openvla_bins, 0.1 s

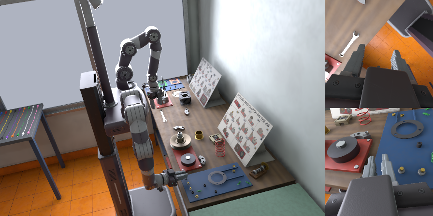R 125 381 1533, 87 -6 49, 47 43 -77, 16. L -40 -20 1877, 12 84 53, -73 43 -52, 57. Base. Camera 1188, -11 -84 -53

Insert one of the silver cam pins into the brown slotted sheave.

129 130 129 128 128 128 42 128 128 128 128 128 128 156 128 128 128
